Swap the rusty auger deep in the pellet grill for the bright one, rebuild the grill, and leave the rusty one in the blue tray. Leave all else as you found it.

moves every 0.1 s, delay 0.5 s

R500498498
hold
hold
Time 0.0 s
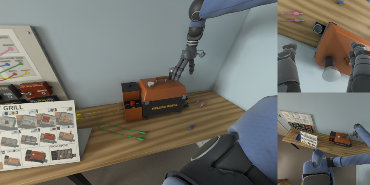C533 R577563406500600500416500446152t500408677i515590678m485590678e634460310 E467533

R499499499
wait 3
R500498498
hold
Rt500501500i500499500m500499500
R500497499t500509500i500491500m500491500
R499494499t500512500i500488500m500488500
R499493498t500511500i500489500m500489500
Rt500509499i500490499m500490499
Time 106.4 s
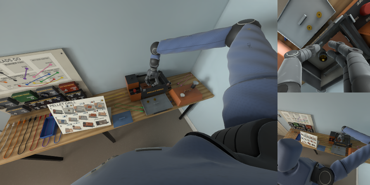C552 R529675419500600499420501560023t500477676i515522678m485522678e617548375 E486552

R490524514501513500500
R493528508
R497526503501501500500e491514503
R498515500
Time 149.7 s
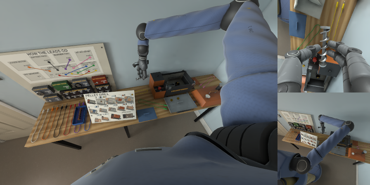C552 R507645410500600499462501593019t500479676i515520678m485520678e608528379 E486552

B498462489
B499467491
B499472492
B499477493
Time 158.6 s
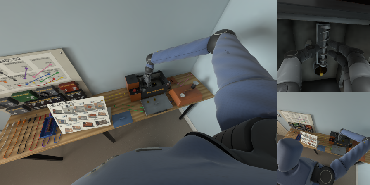C552 R520699434495599515471484594024t500478676i515525678m485524678e607557380 E486552

R507452500501500500500t500499500
R514444504i500498500m500498500e516468492
R523451509499494498500t500502499i500498499m500497499
R529466513499485497500t500500501i500499500m500499500
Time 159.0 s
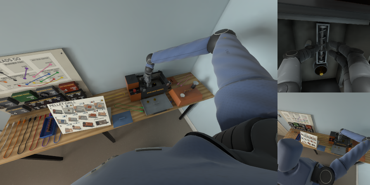C552 R520697434495599515471484594028t500474676i515525678m485525678e608556379 E486552

R536480517498477496500t500502500i500498499m500497499
R541490520498473496500t500510498i500492498m500492498e514490492
R548496522498471496500t500503500i500499500m500499500e511489493
R553500524499470495500t500506498i500496499m500496499e509492494
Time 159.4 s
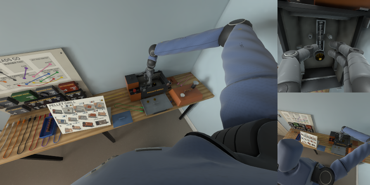C552 R526675436495599516467483593028t500473676i515524678m485524678e616543376 E486552

R557501525499471495500t500497501i500504501m500504501e509496494
R556501525499471496500t500497501i500503501e505498497
R556501525499470496500e500498500
R556502525498470497500e496498502
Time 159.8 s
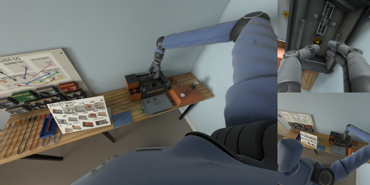C552 R541671443495599512438488578019t500478675i515520677m485519677e621540372 E486552

R556502525498470497500e492501505
R554503524499471497500e489502507
R547507522499471497500e486512510
R540512518498471497500e486526511
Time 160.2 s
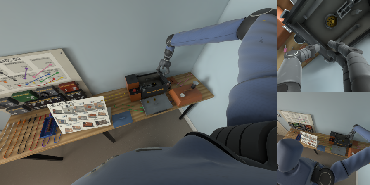C552 R569673456497600507407494537023t500476676i515522678m485522678e626536369 E486552

R534526514499478498500e483537512
R529540513500488499500
R520548509501495499500e483547512
R509549504e486554507
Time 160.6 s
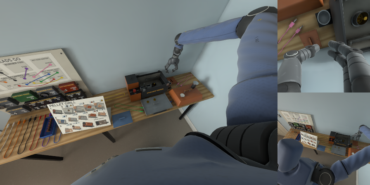C552 R593675467498600502400498493024t500476676i515522678m485522678e623536371 E486552

R503544499501500499500e487554505
R500535497e488545502
R498520497
R499506498
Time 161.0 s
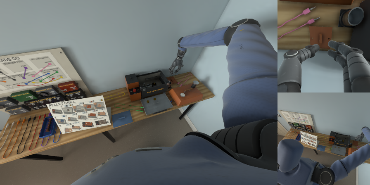C552 R607691473499600499404499471024t500476676i515522678m485522678e617551375 E486552

R499499498
hold
hold
hold
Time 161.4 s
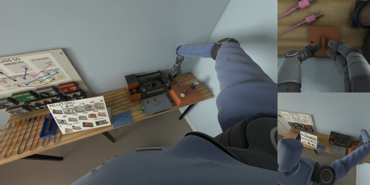C552 R608707473500600500404500471024t500476676i515522678m485522678e615567375 E486552

R499509500
R499518500
R499519499
R499513499
R500505498
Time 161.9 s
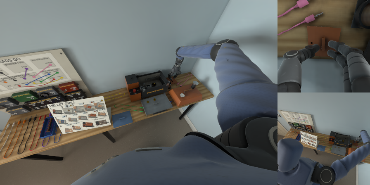C552 R608708473500600500404500471024t500476676i515522678m485522678e615568375 E486552

R499501497
hold
Rt500503500i500496500m500497500
Rm500496500
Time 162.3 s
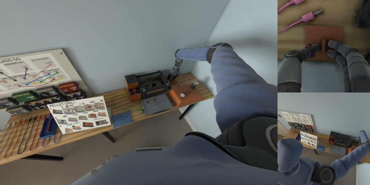C552 R608715474500600500404500471024t500476676i515522678m485522678e611574376 E486552

Ri500496500
Rt500504500i500496500m500496500
Ri500496500m500496500
Ri500496500m500496500
